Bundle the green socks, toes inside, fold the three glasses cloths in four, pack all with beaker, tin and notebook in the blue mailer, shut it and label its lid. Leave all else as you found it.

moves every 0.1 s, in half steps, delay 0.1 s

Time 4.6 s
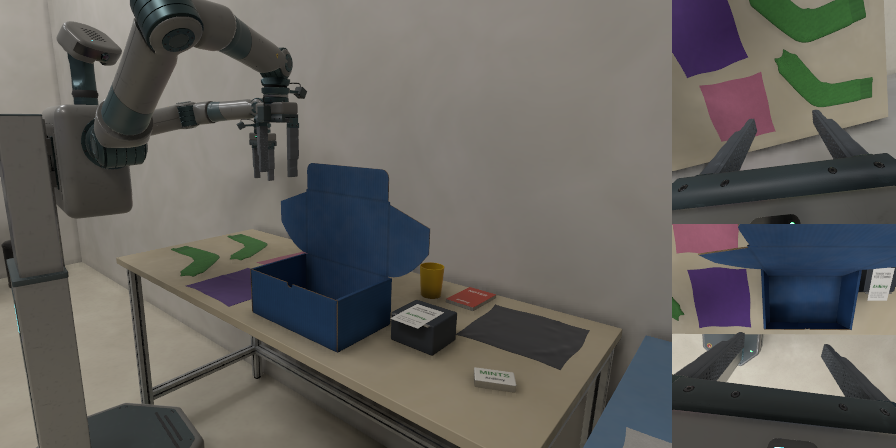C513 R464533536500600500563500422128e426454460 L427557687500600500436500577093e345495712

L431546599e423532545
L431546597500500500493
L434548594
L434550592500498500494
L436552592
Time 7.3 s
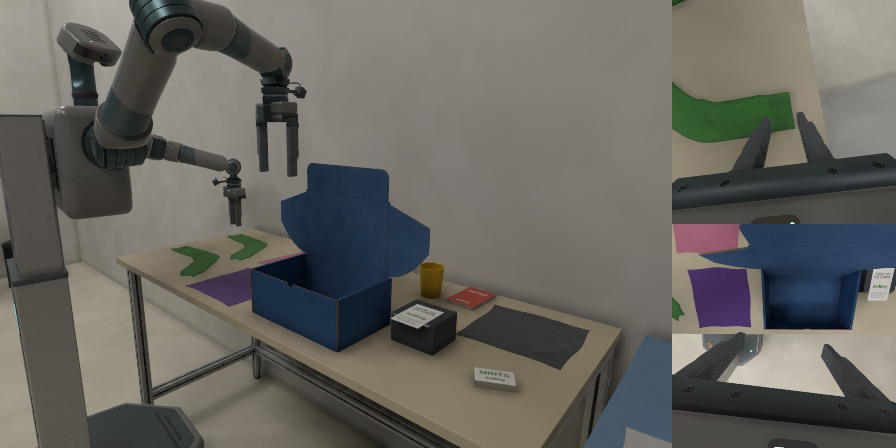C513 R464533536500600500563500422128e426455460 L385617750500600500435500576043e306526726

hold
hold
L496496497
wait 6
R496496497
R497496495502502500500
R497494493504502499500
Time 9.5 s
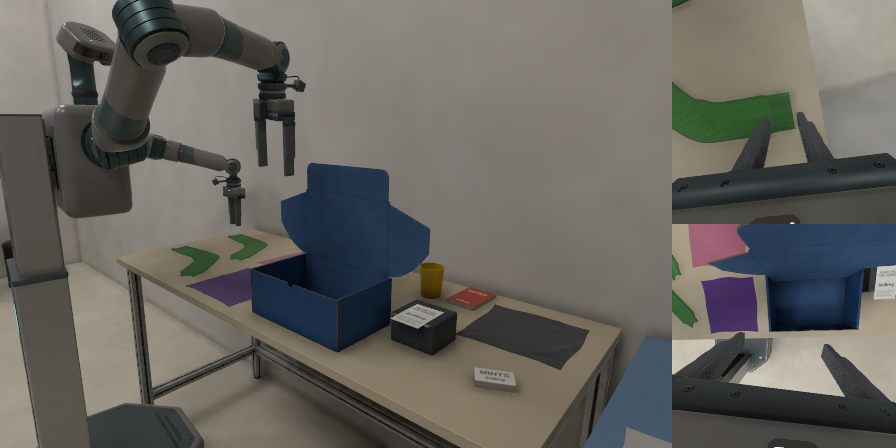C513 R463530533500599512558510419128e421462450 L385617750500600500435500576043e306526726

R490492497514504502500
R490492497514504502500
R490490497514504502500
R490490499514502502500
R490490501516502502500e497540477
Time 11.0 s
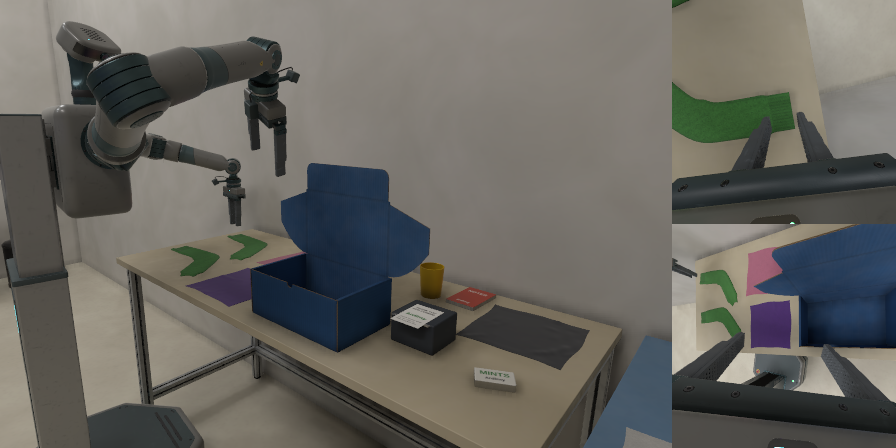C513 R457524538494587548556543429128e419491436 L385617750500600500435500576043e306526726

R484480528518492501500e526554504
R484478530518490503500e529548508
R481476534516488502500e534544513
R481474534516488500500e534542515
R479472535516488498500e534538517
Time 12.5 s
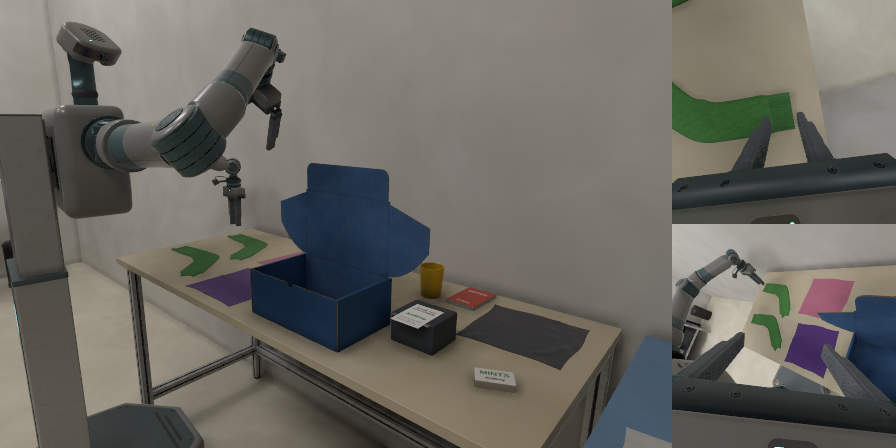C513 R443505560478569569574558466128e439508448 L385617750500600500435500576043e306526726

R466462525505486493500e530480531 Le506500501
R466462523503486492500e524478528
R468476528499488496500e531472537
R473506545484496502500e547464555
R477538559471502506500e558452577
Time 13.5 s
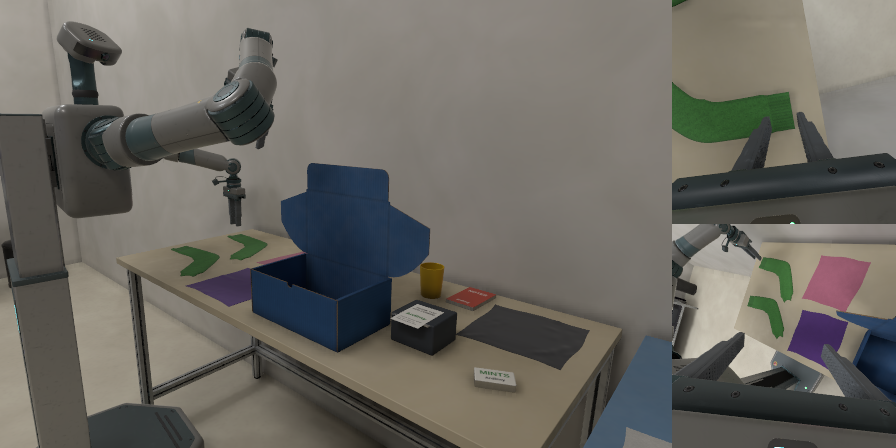C513 R433512580473585546575548454128e458492475 L385617750500600500435500576043e306526726

R481554536468512495500
R481552532471512494500
R484550528473512492500e523464580
R484546524475512492500e517464575
R485542520477512491500
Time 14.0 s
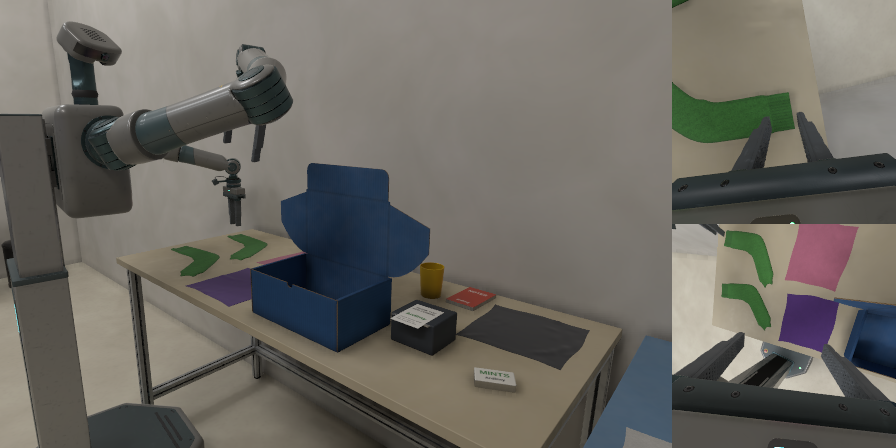C513 R429524588480594526571532437128e464483493 L384617750500600500435500576043e306526726

R488538516477510489500
R490536515479510489500
R490532513481510489500
R492530511485510490500e504478555
R493526507487508490500e501476549
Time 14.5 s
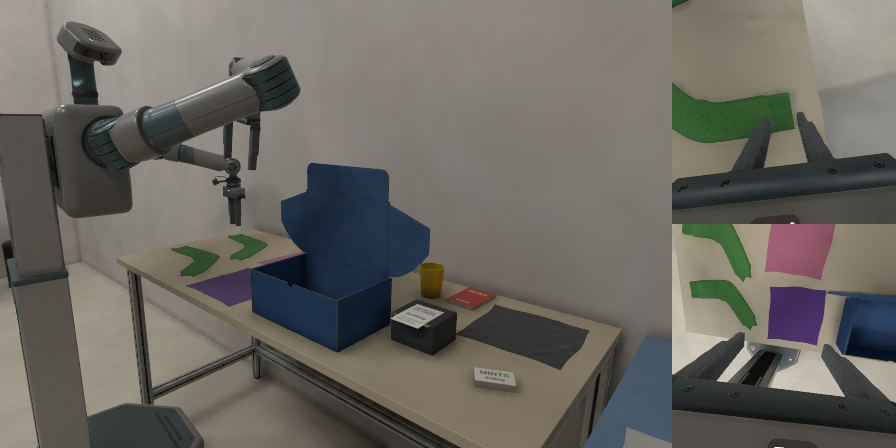C513 R427533592489599511567515428128e466477507 L384617750500600500435500576043e306526726

R493522505489506490500
R493518503489506490500
R495516503491506493500
R497514504493504493500
R498512502495504493500
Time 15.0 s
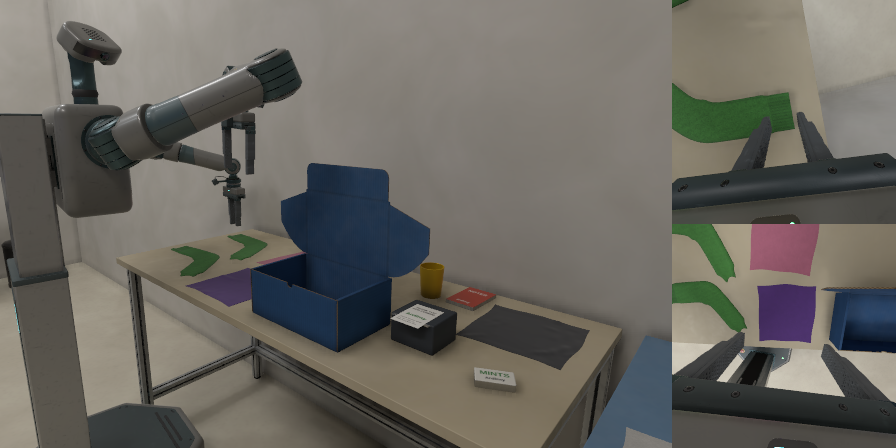C513 R426538593497600503564504423128e466473516 L384617750500600500435500576043e306525726

R498508500495502495500
R498504498497502495500
R498502498
hold
hold
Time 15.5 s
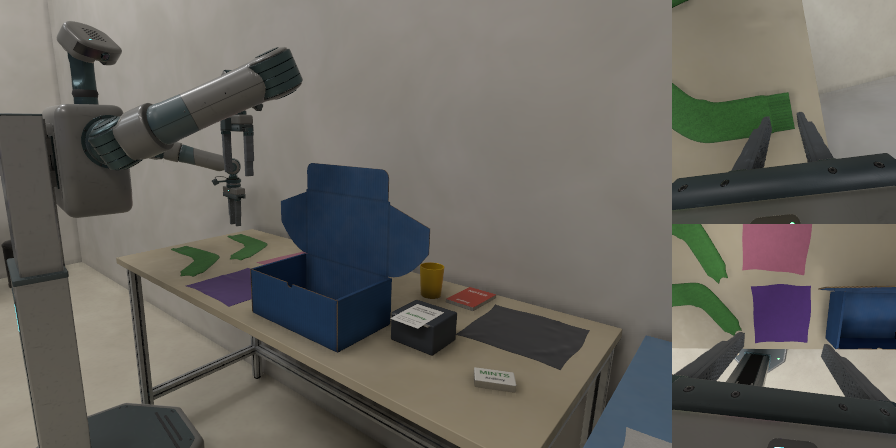C513 R426540594500600500563500422128e466472519 L384617750500600500435500576043e306525726

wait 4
R499498496
hold
hold
R498498498
hold
hold
R493502505500494500500
R490508515500488500492
R484516530500478500500
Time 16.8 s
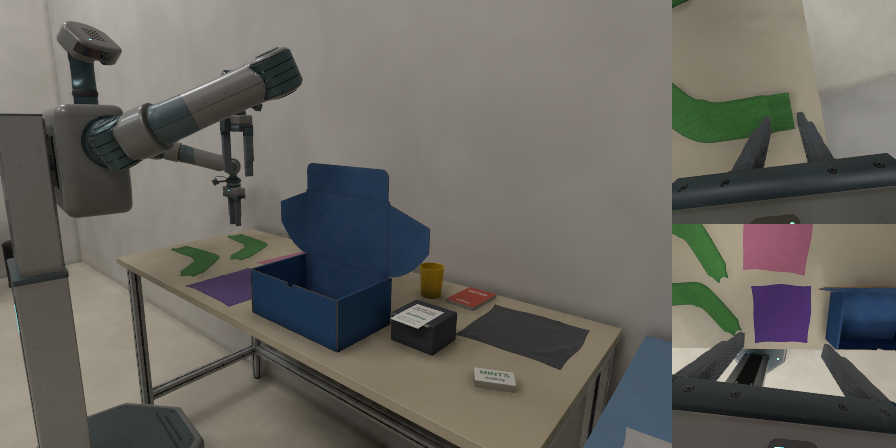C513 R425540595500600500565500424123e466472520 L384617750500600500435500576043e306525726

R478524541500468500491
R473528549500462500500
R470528554500460500495e501510577
R468528554500460500500
R468528554502458500494
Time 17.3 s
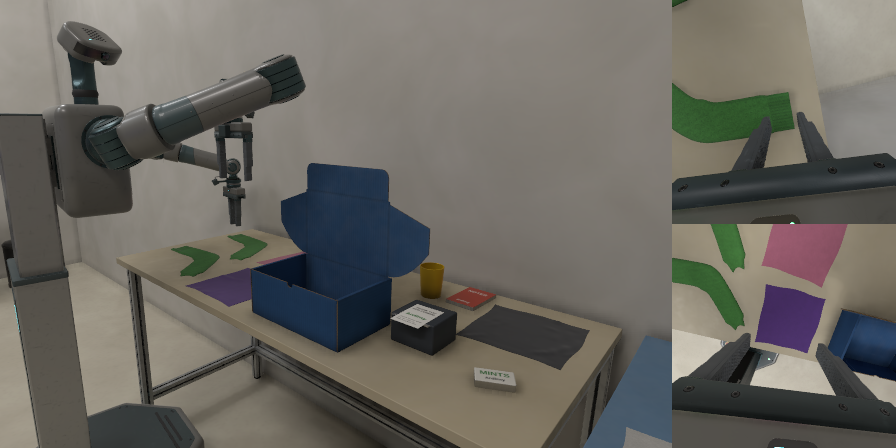C513 R420546606500600499583499445109e467474536 L384617750500600500435500576043e306526726

R468528554502458500500
R468528554502458500494
R470528554500460500500
R470528554500460500495
R470530554500460500500
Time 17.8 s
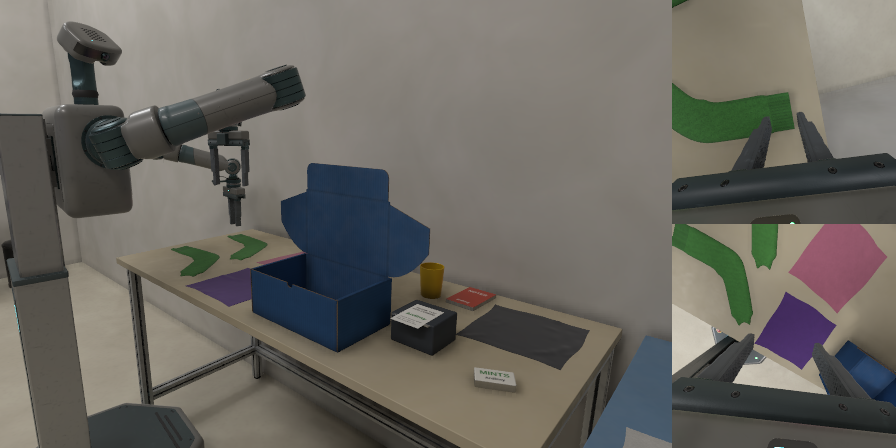C513 R413553619500600499597500474092e465479553 L384617750500600500435500576043e306526726

R470530552502458500494
R472530551502458500500
R472530551502460500494e485524561
R475532549502460500500
R477534547502460500494
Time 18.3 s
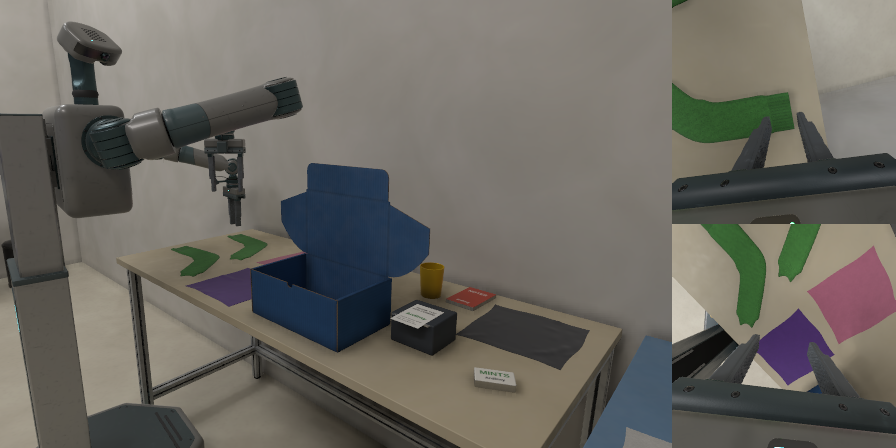C513 R406560631500600499600500506080e462484568 L384617750500600500435500576043e306526726

R479536546500458500500
R481536546500458500495
R484538544502460500500
R486538542502460500497
R488542539502460500500
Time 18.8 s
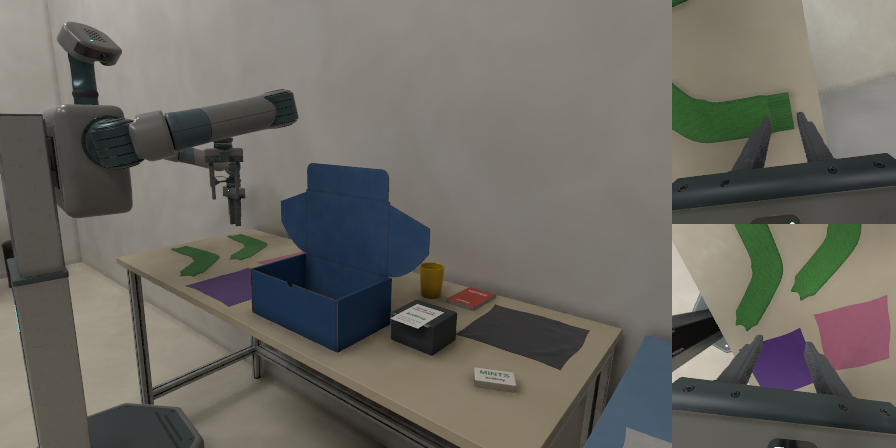C513 R402569642500600499593501538066e459492579 L384617750500600500435500576043e306525726

R491546537502458500496
R493550535502460500500
R497552536502460498497
R499556536502460498500
R499558538502458500496e483540532
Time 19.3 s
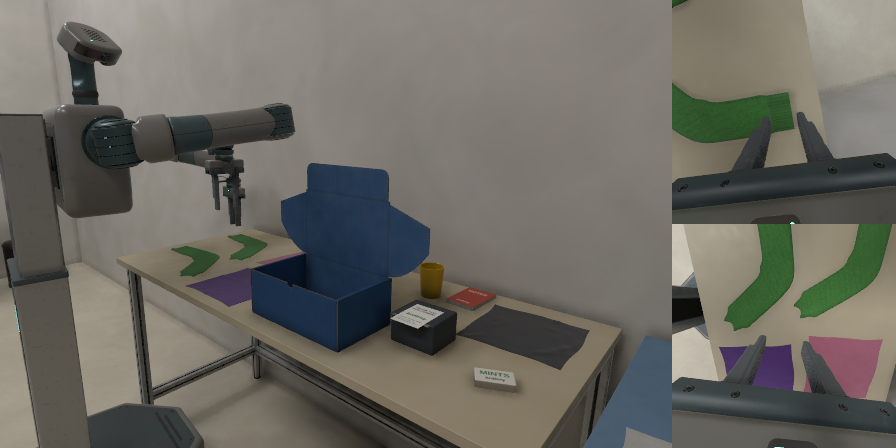C513 R401580651500600500576500565059e455502587 L384617750500600500435500576043e306525726

R501562536500458500500
R501564535500460500497
R503564535502460500500
R503564535502460500496
R503564535502458498500
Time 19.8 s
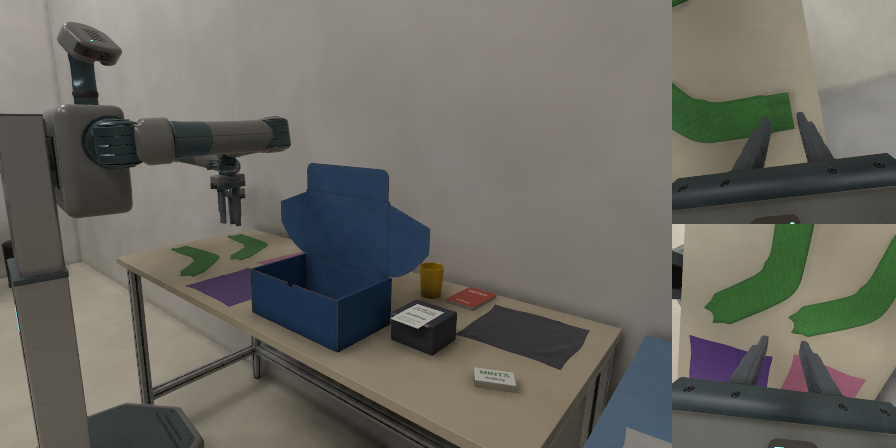C513 R402595659500600499552501586048e452511593 L384617750500600500435500576043e306525726

R501564535502458498497
R501562535502460498500
R502556531502464500500
R501544524502472500500
R502530516502480500500
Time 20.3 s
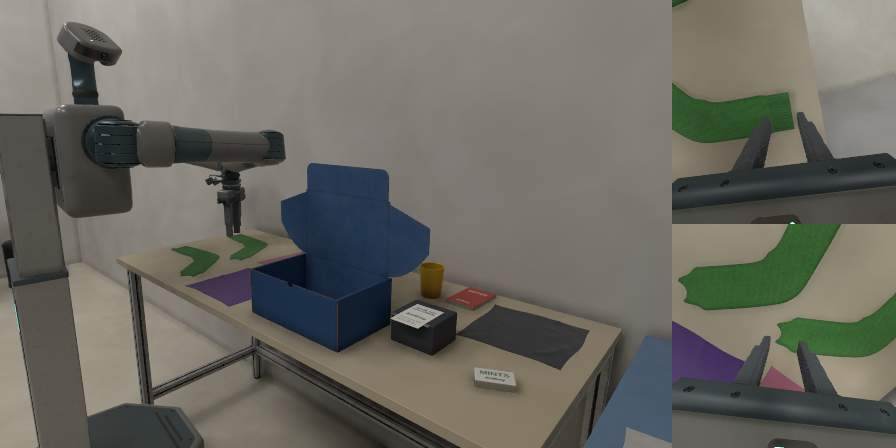C513 R402609667500600500525500597045e447521598 L384617750500600500435500576043e306525726

R499516508
hold
R500500500500498500500
hold
hold
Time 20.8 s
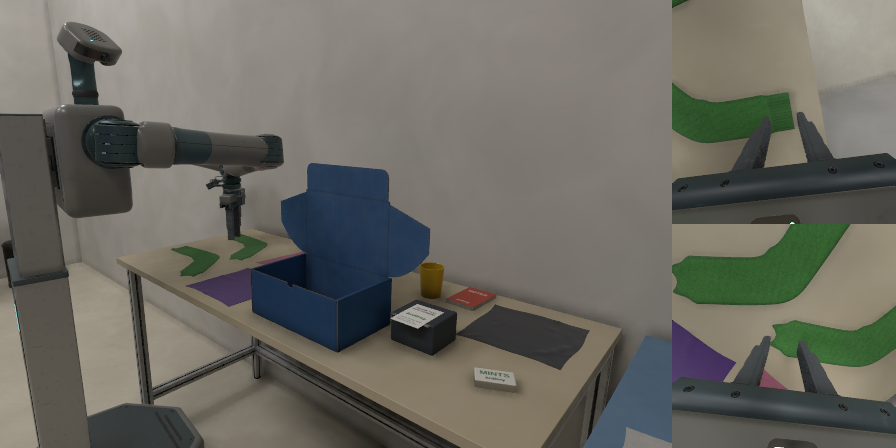C513 R402611669500600500519500598045e446523599 L384617750500600500435500576043e306525726

hold
R504508499e498504502 L505502493
R508520501502502498500e495512503 L510508487
R515538506502504500500e493522505 L517518482502500498500
R521552509502506500500 L521528479
R519560507 L519536481
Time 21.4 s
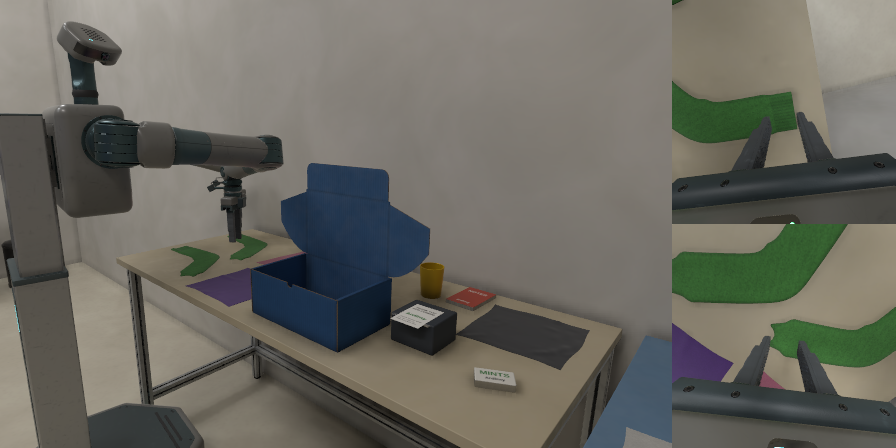C513 R404616670500600500521500598045e446525599 L386619748501600500434500576043e308527726

R514560504500504500500 L512538486
R508548503 L505534491
R502534500 L501526494
R500516500 L501514496
R498506498
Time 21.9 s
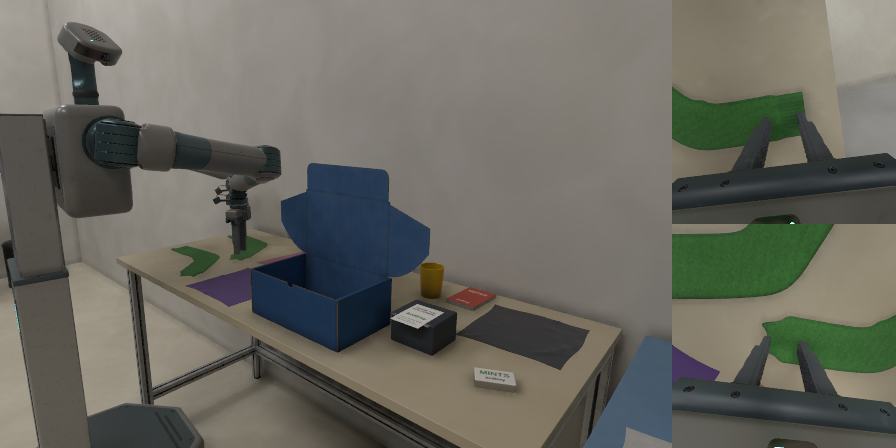C513 R406627671500600500523500597045e444532600 L389627746501600500435500576043e310531725

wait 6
L501496496
hold
hold
R501500496 L499498496
R501502496 L498500498
R499504496 L498504498
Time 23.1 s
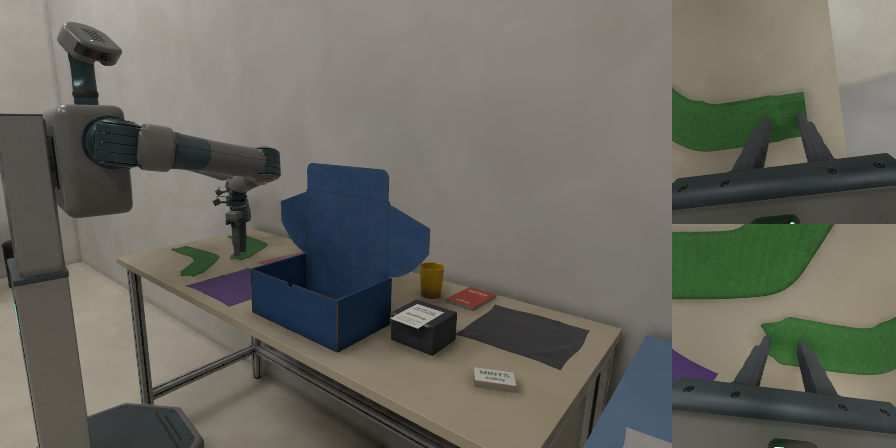C513 R406628671500600500523500597045e444533599 L389628746501600500435500576043e310531725

R498504498 L500506498
R500504498 L501506496
R500504498 L500504498
R500504498 L498504498
R500504498 L498504498
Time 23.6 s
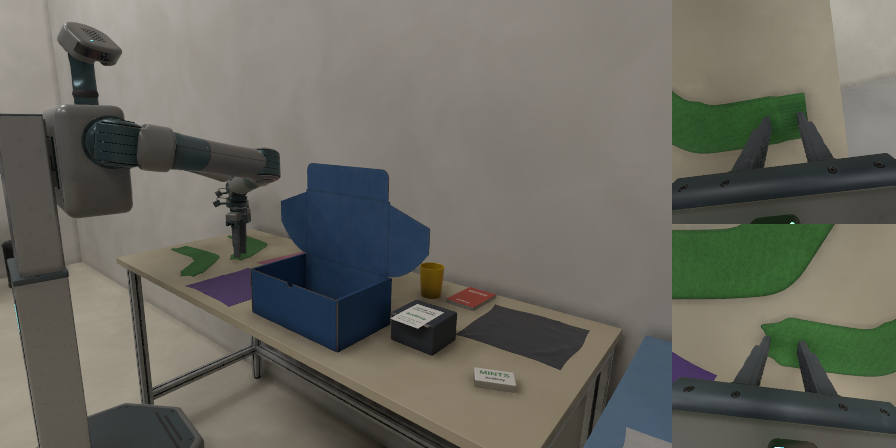C513 R406629671500600500523500597045e444534599 L389629746501600500435500576043e311532724

R500504498 L499504496
R500506498 L501504496
L500504498
R499502496500500500497
hold
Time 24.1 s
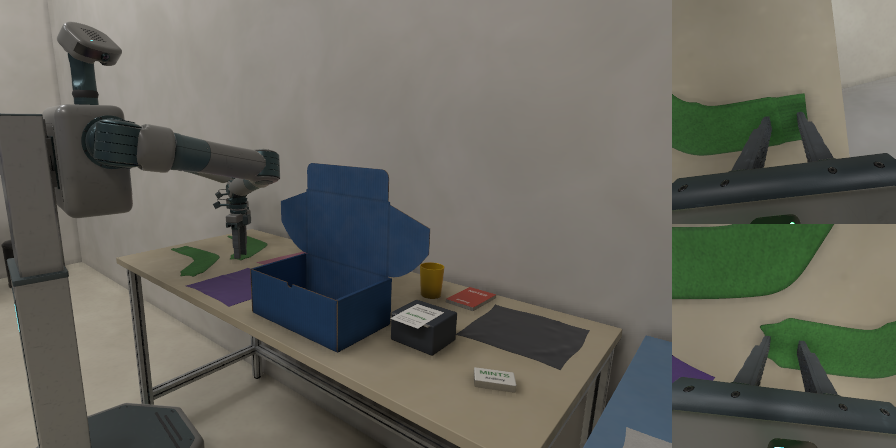C513 R406630671500600500523500597045e443534600 L389630746501600500434500576043e311533724

hold
hold
R500498498
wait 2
R500498498500500500503
R500500498502500500497 L498502498500500500496
R500502498
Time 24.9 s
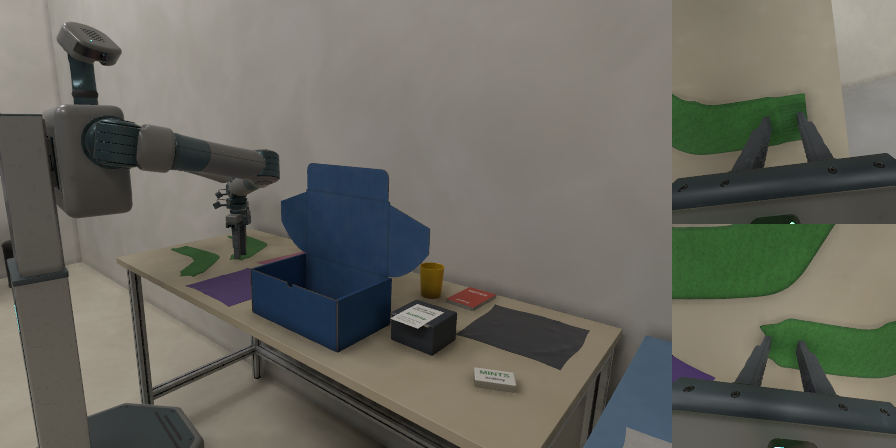C513 R406630671500600500523500597041e443535599 L389630746501600500434500576043e311533724

hold
R498502498
R498504498498500500497 L499504496500500500496
hold
hold
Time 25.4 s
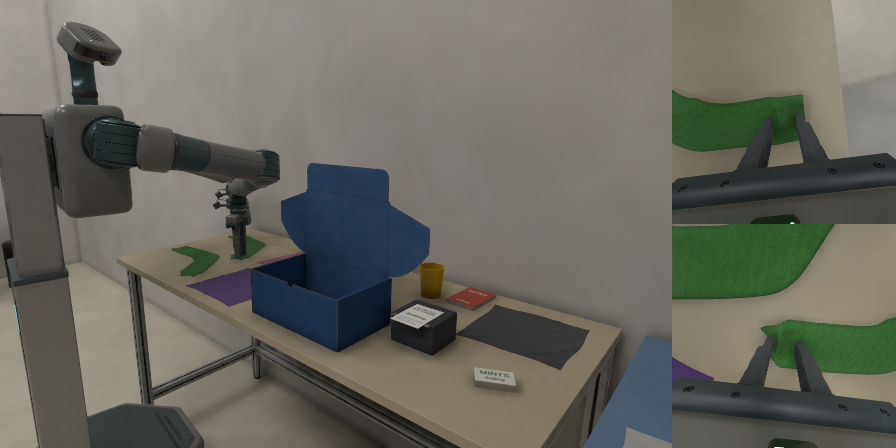C513 R406631671500600500523500597036e443535600 L389630746501600501434500576036e311533724

R501504496500500500500
R501504496500500500496 L498504498500500500497
hold
hold
hold
R499504496500500500496 L498504498500500500495
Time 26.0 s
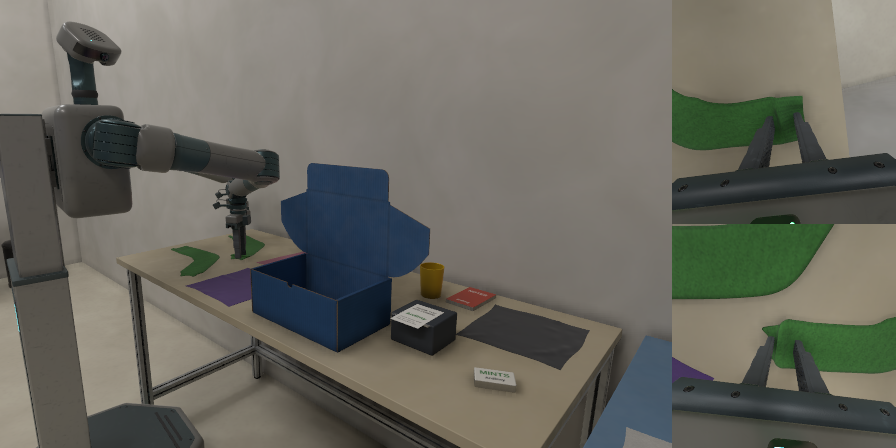C513 R406631671500600501523499597032e443535599 L389630746501600501434500575033e311533724

hold
hold
hold
R499504496498500500496 L498504498500500502497
hold
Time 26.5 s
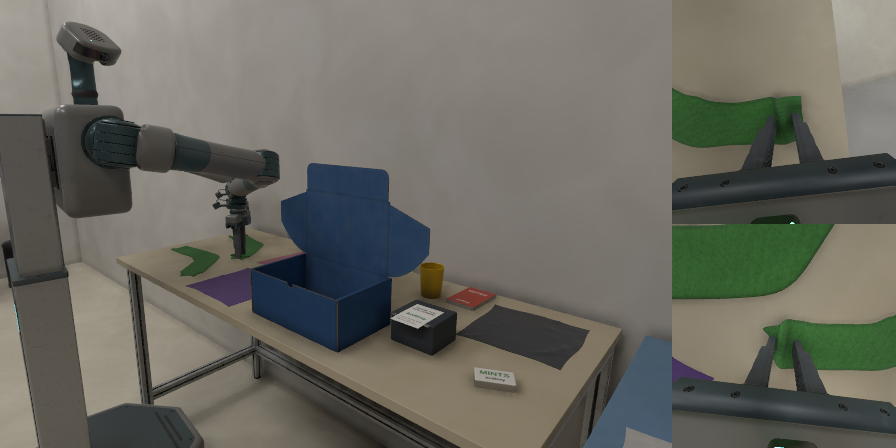C513 R406631671500600501523499597025e443535599 L389630746501600501434500575025e311533724

hold
R501506496
R501504496500500500496 L499504496500500500496
hold
hold
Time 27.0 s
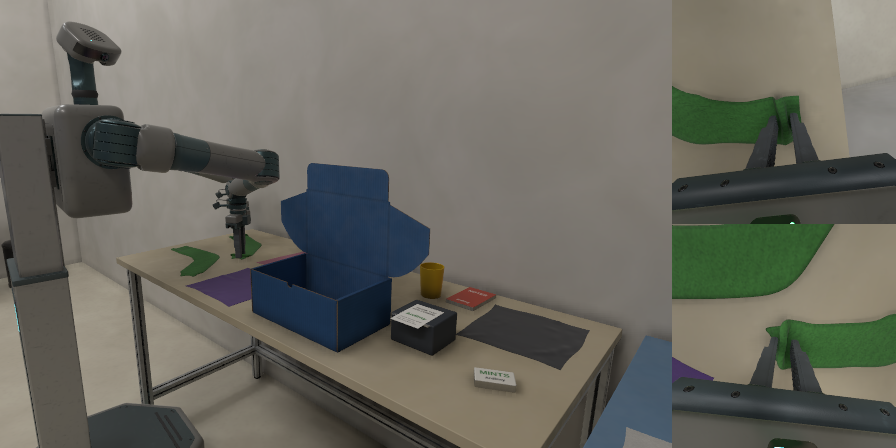C513 R406631671501600501523499597021e443535600 L389630746500600500434500576022e312533724

R499506496 L498504498
R499506496500500502496 L498504498500500500496
R499504496
hold
R499504496498500500500
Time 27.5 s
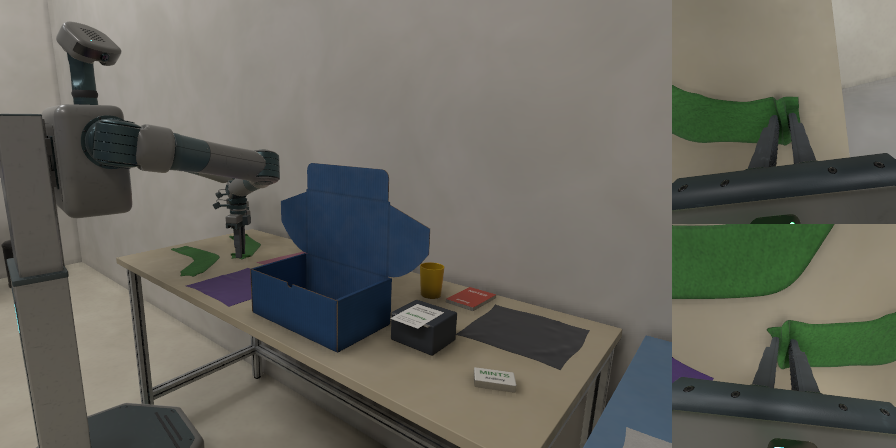C513 R406631671500600501523499597017e443535599 L389630746500600500434500575018e311533724

R499506496498500500496 L498504498500500500496
hold
L498502498
R501504496
R501504496500500500496 L498504498500500500496
hold
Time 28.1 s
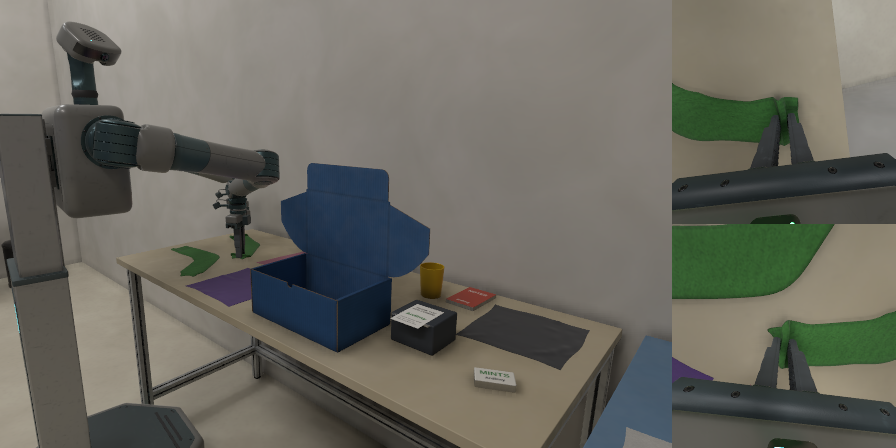C513 R406631671500600501523499597010e443535600 L389630746501600500434500576011e311533724

hold
hold
R499506494498500500497 L498504498500500500497
R499506494498500500506
hold
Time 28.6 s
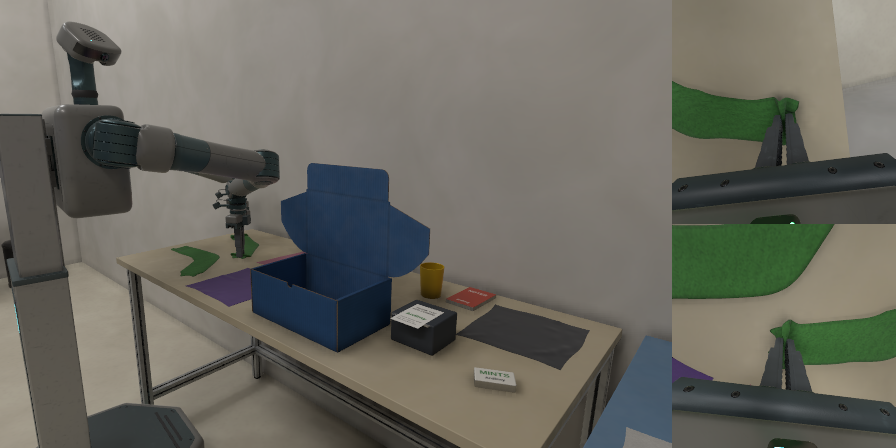C513 R406631671501600501522499597006e443535600 L389630746501600500434500576007e311533724

R499504496
R501504496500500500497 L498502498502500500497
L498504498
L498504498500500500503
R500498498500500500503 L500498498500500500500
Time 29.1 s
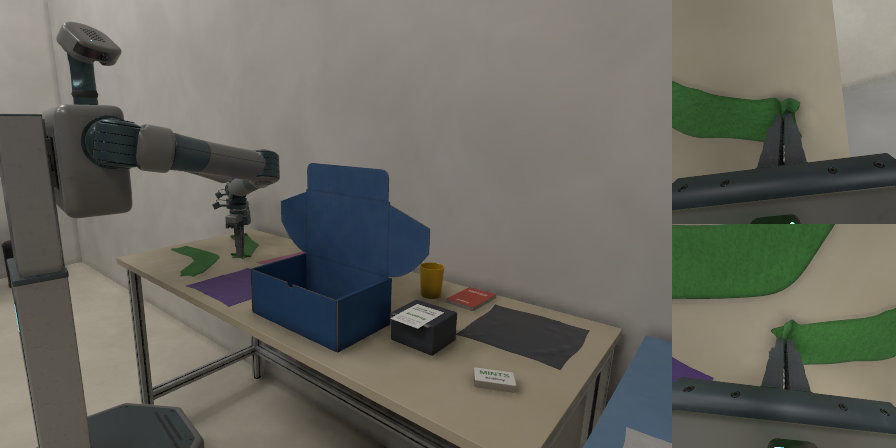C513 R406631671501600501522499597003e443535599 L389630746501600501434500576004e311533724

hold
hold
hold
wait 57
R500486500 L499486494
R499470504 L500470488
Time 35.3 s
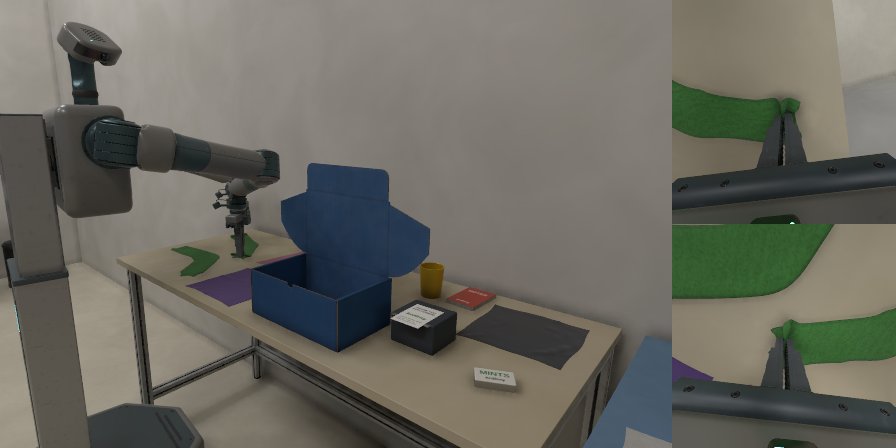C513 R406631671501600501522499597004e443534599 L389630746501600501434500576004e311533724

R499448508 L503448482
R497432508 L501432476
R498424502500498500500 L499424467500498500500
R497426492500496500500 L494426461500496500500
R497430475500492500500e518454488 L485430451500492502500e479462507
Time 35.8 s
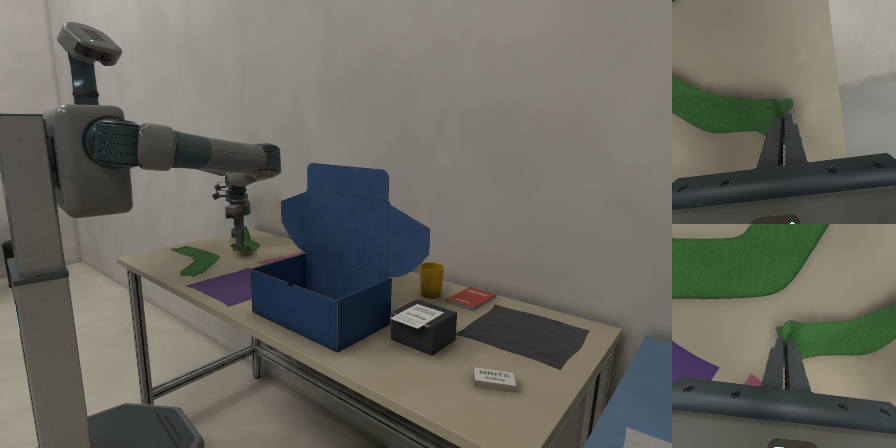C513 R406618673501600501522499598004e445527600 L389618742501600501434500575004e307527726

R494432459500492500500 L478432442500492502500
R492438446498492502500 L469436435498490502500
R489446438498492502500 L464444430498492502500
R487460434498490502500 L462458430498490502500
R483472433498490500500 L460474428498492502500
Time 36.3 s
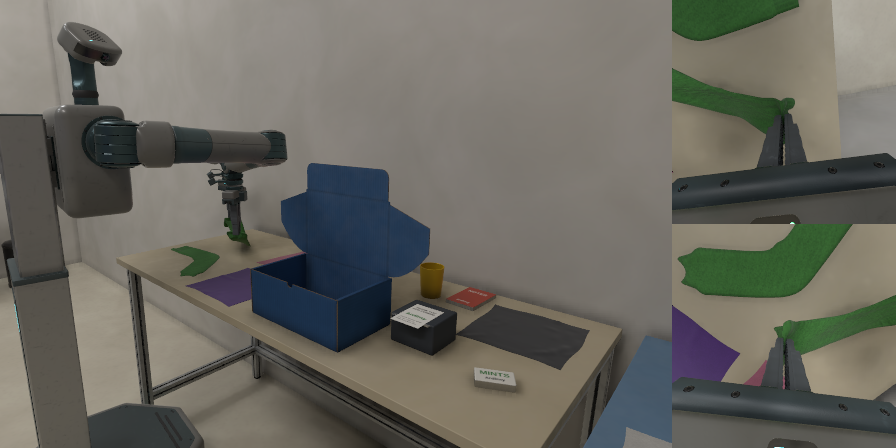C513 R405605663500600501516499599004e451517593 L383604729501600501429500571004e299520727

R479486434498492500500 L458486427498492500500
R475494436500492500500 L458494427498492500500
R469498433500494502500e515496478 L454496427e474498500
R468498431500494502500 L454498427500494502500e476498501
R467498433498494500500 L456498427500494502500e478498501
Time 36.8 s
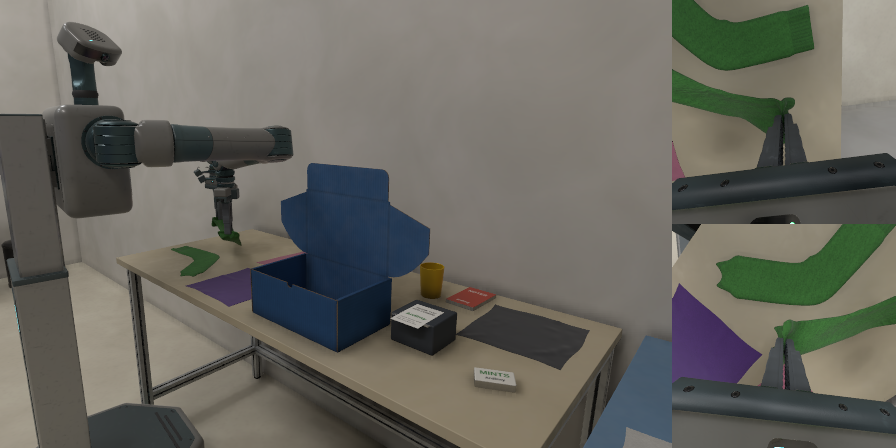C513 R399602649500600501510499600004e456515587 L374602713501600501425500566004e291519728

R469500437498494500500 L459498431500494502500
R475500450 L467498447500496500500
R483498463500496502500 L477498462500496500500
R489498478 L487498478
hold
